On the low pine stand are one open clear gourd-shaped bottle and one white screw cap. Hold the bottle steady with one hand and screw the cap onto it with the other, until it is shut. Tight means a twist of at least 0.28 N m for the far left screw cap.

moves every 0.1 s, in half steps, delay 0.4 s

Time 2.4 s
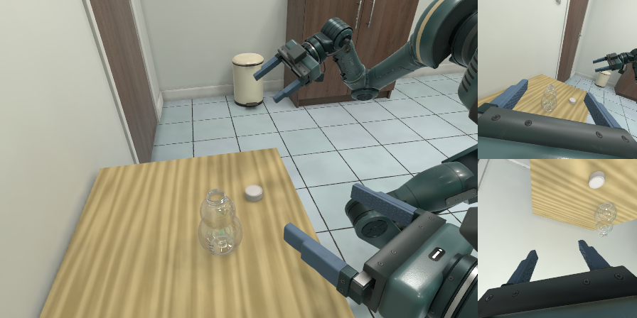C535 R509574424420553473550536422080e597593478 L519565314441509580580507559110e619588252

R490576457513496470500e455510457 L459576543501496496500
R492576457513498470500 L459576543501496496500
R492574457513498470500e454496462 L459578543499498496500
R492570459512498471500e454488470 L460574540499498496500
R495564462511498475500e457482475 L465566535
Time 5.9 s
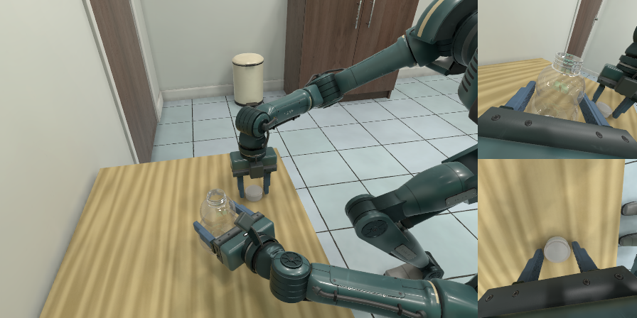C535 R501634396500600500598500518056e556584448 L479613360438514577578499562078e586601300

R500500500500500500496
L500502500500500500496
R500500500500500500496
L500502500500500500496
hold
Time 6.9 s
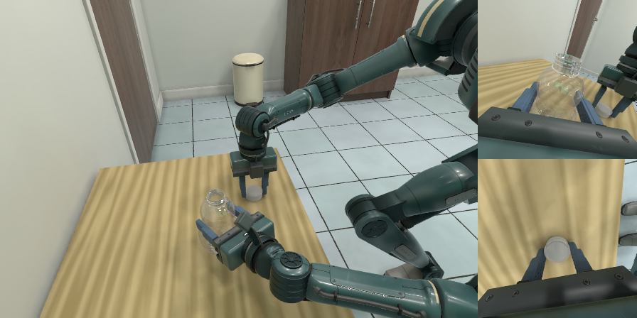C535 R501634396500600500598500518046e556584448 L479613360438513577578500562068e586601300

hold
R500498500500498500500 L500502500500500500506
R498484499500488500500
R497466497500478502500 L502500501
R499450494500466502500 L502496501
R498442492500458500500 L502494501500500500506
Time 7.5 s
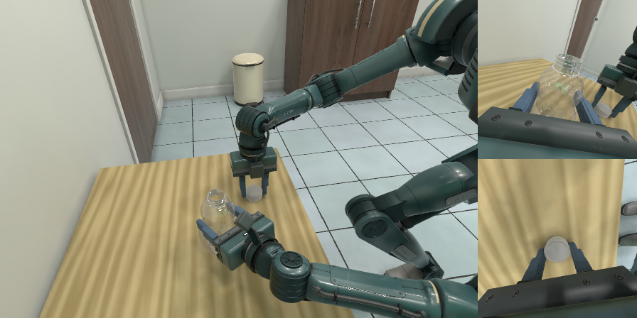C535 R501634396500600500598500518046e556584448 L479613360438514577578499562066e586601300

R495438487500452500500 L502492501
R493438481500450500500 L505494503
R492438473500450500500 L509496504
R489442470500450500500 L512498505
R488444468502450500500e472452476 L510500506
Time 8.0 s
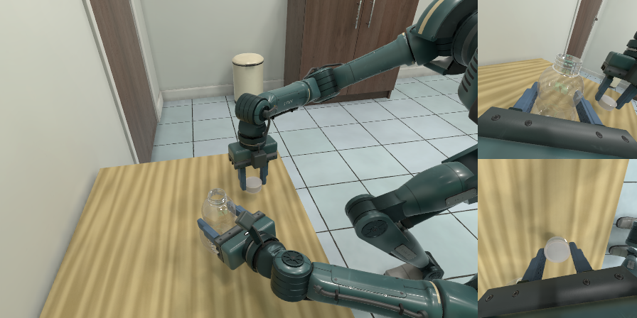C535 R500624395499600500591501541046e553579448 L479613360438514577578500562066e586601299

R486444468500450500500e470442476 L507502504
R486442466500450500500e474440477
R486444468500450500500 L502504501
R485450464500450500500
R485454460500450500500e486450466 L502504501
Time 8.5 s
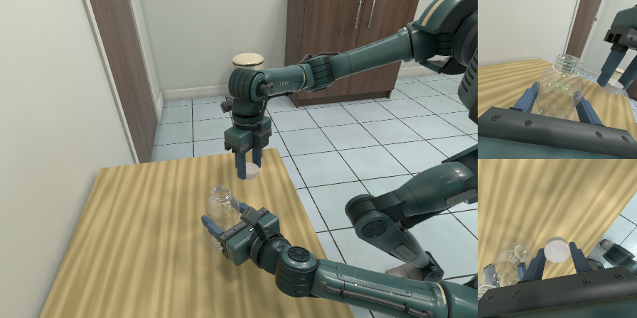C535 R498608388500600500562500578046e546568444 L482612362438514577578500563066e588603298

R484462457500450500500e486450458 L502504500
R480472451498450500500 L502504500
R476488444498450500500 L500504500
R475496438500450500500 L500504502
R476504444500454502500
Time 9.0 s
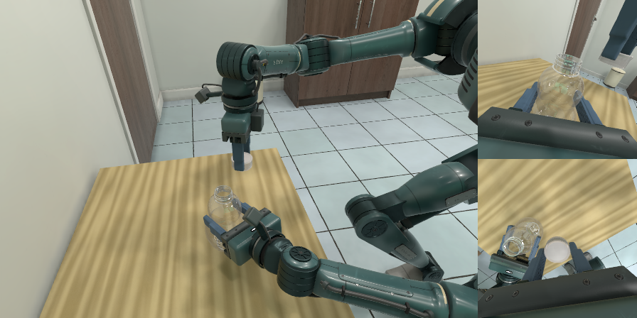C535 R494594378500600500520500598046e540554435 L482613362438514577578500563065e589603298

R481510453500462502500 L500506502
R486514466500472500500
R491514478500482500500
R494510491
R498504499498498500500 L502506500500500498500
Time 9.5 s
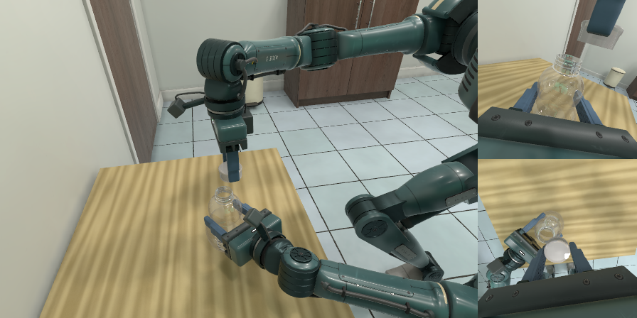C535 R488590364500600500474500597046e539546418 L483613362438513577578500563065e589603299

hold
R500500500500500500500
R500500500500500500492
R496504501
R494508501502500500500
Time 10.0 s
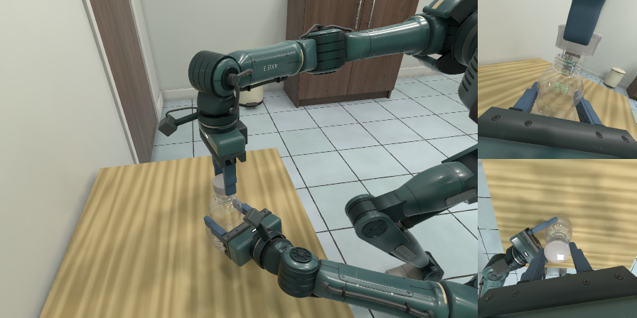C535 R485592359500600500460500592046e540545410 L483613362438513577578500563065e589603299

R496508501
R498508500
R498510500
R500512500
R500510500
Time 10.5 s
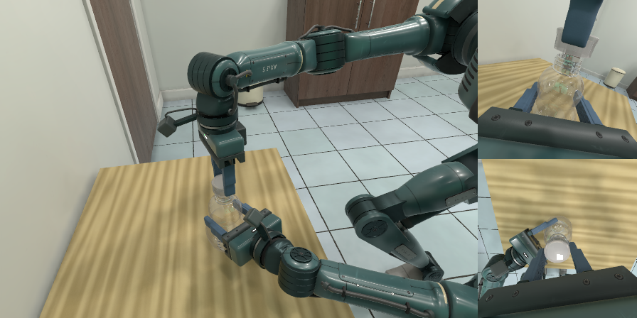C535 R485593359500600500460500592045e540545409 L483613362438513577578500563065e589603299

R500510500
R500510498
R500512498
R500510500
R500508500
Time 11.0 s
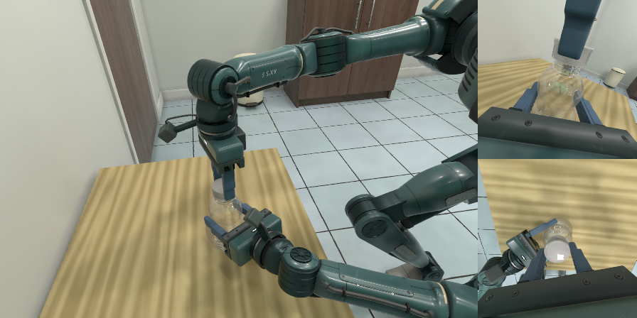C535 R485596359500600501460499592045e540546409 L483613362438513577578500563065e589603299

R498500500 L500500500
hold
hold
hold
hold
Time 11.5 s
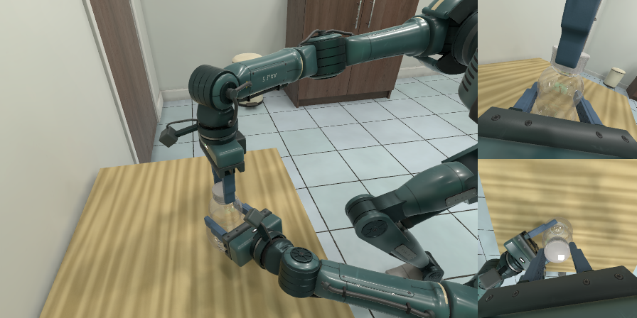C535 R485598359500600501460499592045e541547409 L483613362438513577578500563066e589603299

hold
R500502500500506500500
R500502500500538500500
R500504500500574500500
R500504500500590500500
R500504500500594500500
R500504500500594500500
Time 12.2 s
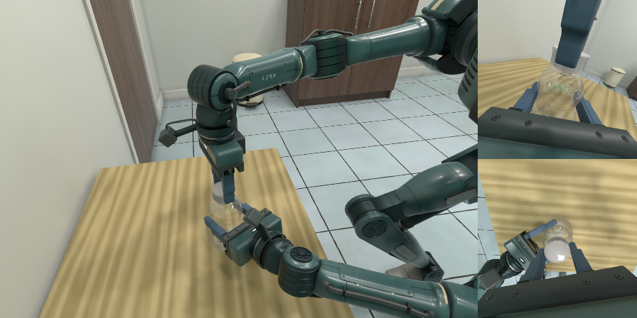C535 R484598359500600501461499592045e541547408 L483613362438514577578499563066e589603299

R500504500502594500500
R499504502502596500500
R500502502502594500500
R500502502502594500500
R500502500502594500500
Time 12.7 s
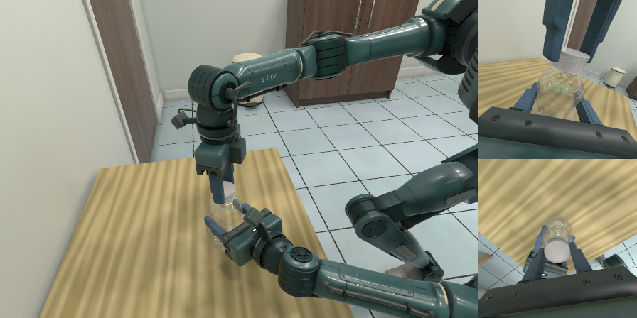C535 R485598359500600500538500593045e541548409 L483613362438514577578499563065e589603299

R500504502501594498500
R500504502501594498500
R500504502502594500500
R500502502502594500500
R500502502501594498500
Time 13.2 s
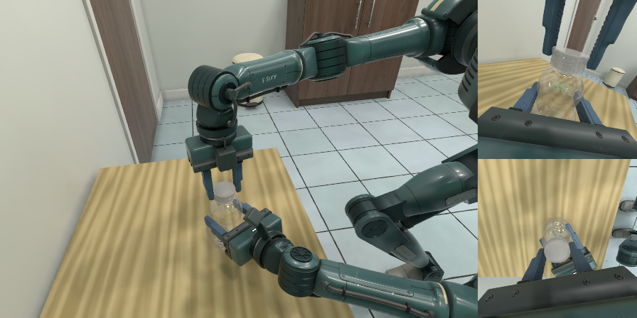C535 R484598359500600500596500529045e541548408 L483613362438514577578499562065e589603299

R500504502501594498500
R502504501501594498500
R502502501501594498500
R502502501501594498500
R502504500501594498500
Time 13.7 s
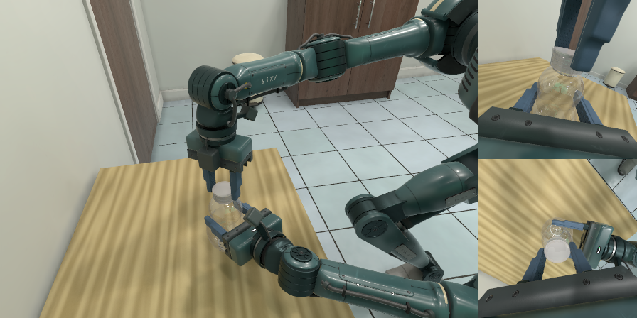C535 R484598359500600500584500445045e541549408 L483613362438514577578499562065e589603299

R502502500500594498500
R502502500500594498500
R502502500500594498500
R502502500501594498500
R502502500500594498500
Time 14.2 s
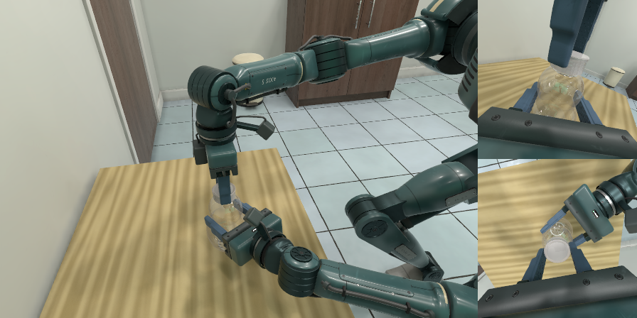C535 R484598359500600500511501401045e541550408 L483613362438514578578499562065e589603299

R502502500500594498500
R502502500500592498500
R500502500500592498500
R500502500500594498500
R500502500502594500500
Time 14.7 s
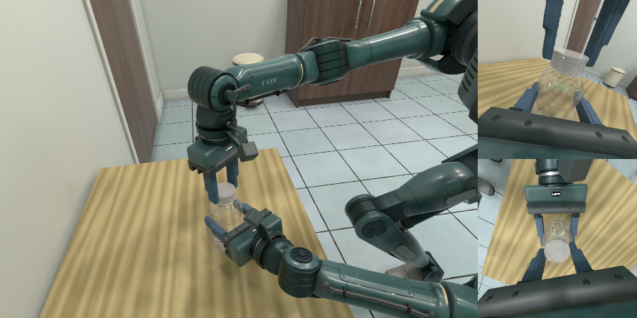C535 R484598359500600500430500429045e541551408 L483613362438514577578499562065e589603299

R500502500502594500500
R500502500500592500500
R500502500500564500500
hold
hold
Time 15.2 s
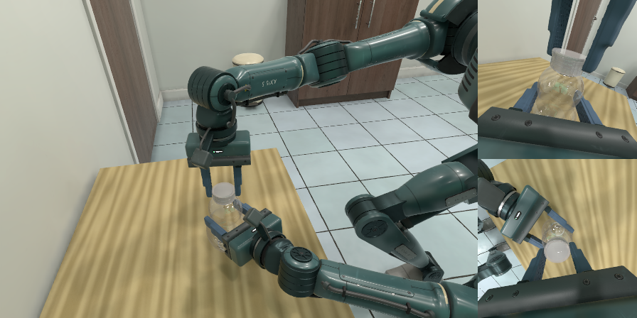C535 R484599359500600501400500507045e541552407 L483613362438514577578499562065e589603298

hold
R500502500500500500512
hold
hold
hold
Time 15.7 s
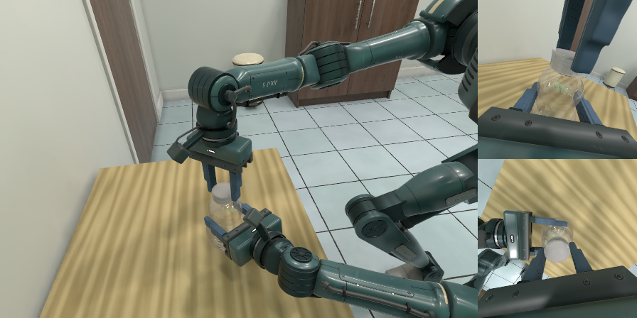C535 R485599359500600501414500551045e542552407 L483613362438514577578499563065e589603299

R500500500500486500500
R500500500500448500500
R500498500498418500500
R500498500498406500500
R500500500500406500500
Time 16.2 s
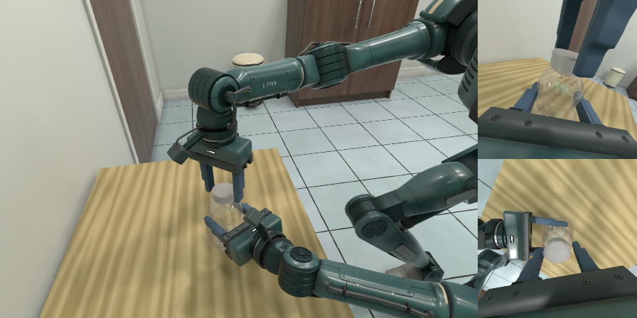C535 R485599359500600501413500550057e542552407 L483613362438514577578499563065e589603299

R500500500500404500500
R500500500498418500493
R498500500498456500500
R500500500500488500493
R500500500500500500493
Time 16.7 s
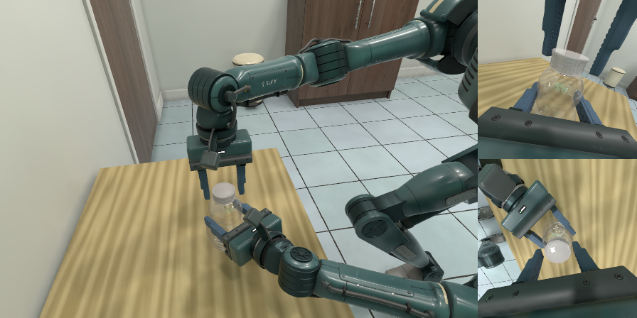C535 R485599359500600501403500475057e541551408 L483613362438514577578499563065e589603299

hold
R500500500500500500493
hold
R500500500500500500493
R500500500500510500500
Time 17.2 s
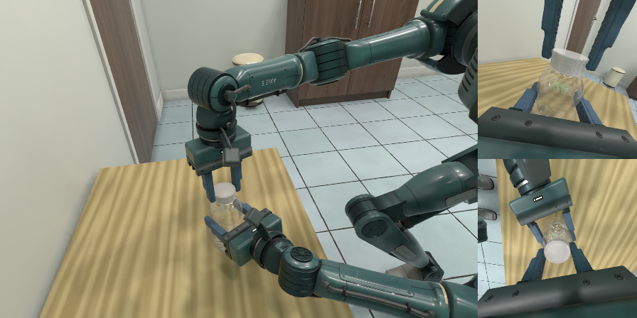C535 R484599359500600500414500448046e541551408 L483613362438514577578499563065e589603299

R500500500502534500500
R500500500502554500500
R500500500500558500500
R500500500500554500500
R500500500500550500500 L498502500500498500500
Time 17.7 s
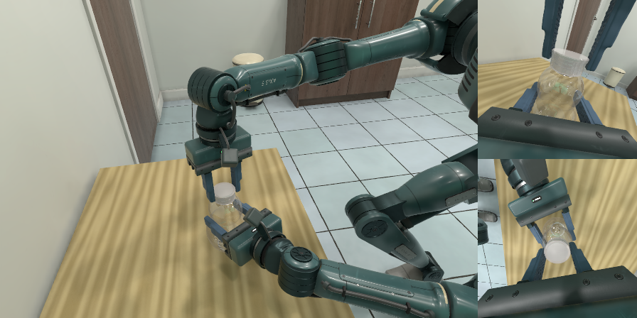C535 R484599359500600500411500454046e541551408 L483613362438514577578499562065e589603299

R500500500500544500500
R500500500500534500500
R500500500500526500500
hold
hold
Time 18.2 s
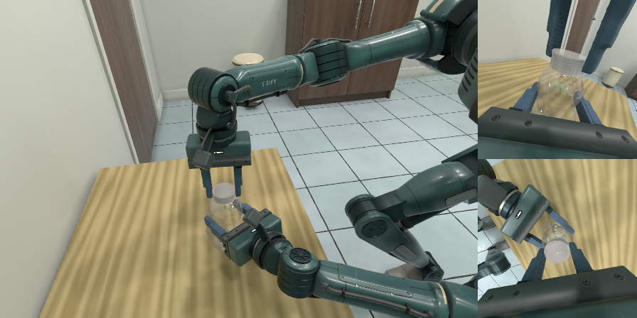C535 R484599359500600500400500500046e541551408 L483613362439514578579499562066e589603299

R498500500500504500518 L500500498500496500535
hold
hold
hold
hold
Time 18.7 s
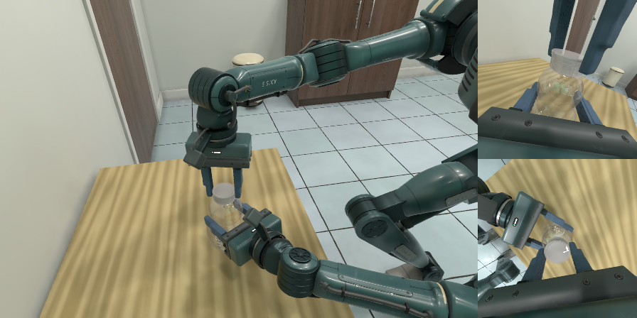C535 R485599359500600500401500514046e541551408 L483613362439514578579499562065e589603299

hold
hold
R502482500 L504500493
R502458501500498500500 L511498485
R505442511501488506500e495490522 L521494475
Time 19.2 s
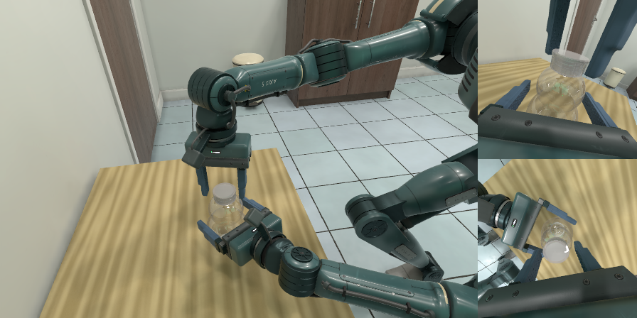C535 R484599359500600500401500515064e541551408 L483613362438514577578499563100e589603299

R510442526501476512500 L525494467
R515454536499468515500 L529492464
R517472539500462516500 L529488464
R519482539500462516500 L527484467
R519482539498462517500 L526480469
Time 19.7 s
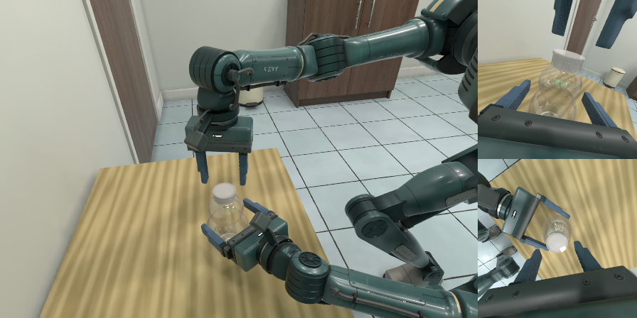C535 R485590360497600500400497509064e540549410 L486612358438514577578499563100e592604296

R519482539498460517500 L524476470
R517482539500462516500 L524474470
R517482537500462516500 L522472470
R518482535500462516500 L522470472
R515486529499468515500 L519476477
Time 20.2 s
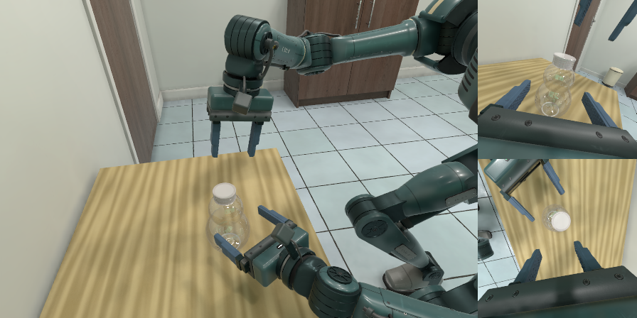C535 R490582371482598495405481474064e540553430 L493608349438514577578499563100e599606286

R511488522498478511500 L514484482
R507494511499488504500 L506492492
hold
hold
hold
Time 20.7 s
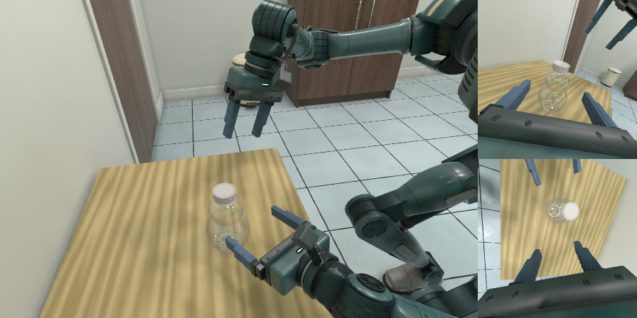C535 R494578380470594487423468446064e543555447 L499601342438514577578500563100e604604278

hold
hold
hold
hold
hold
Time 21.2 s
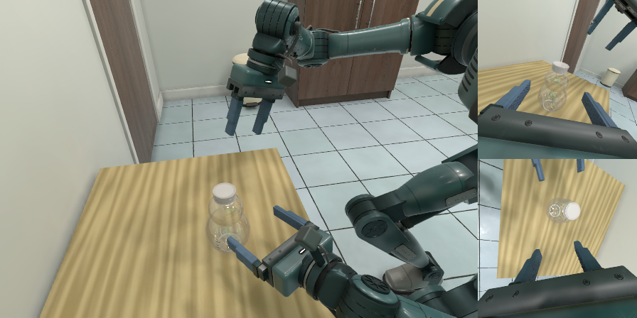C535 R495577381470594485425467443064e544555450 L500601341438514577578499563100e605604277

hold
hold
hold
hold
hold
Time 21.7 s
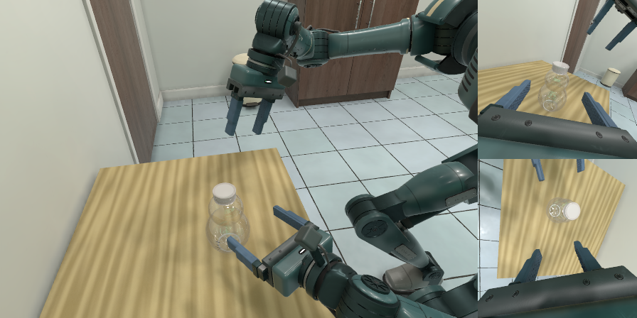C535 R495577381470594485425467443064e544555450 L500601341438514577578499563100e605604277

done
